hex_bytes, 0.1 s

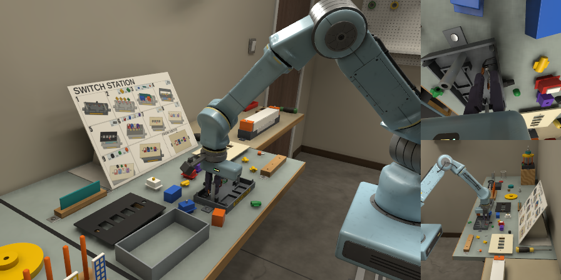R 20 411 750, -4 100 2, -85 -5 52, 12. Camera 437, 2 34 94, 100 -5 0

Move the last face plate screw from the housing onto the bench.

8017FF81F7FF8077FBD41
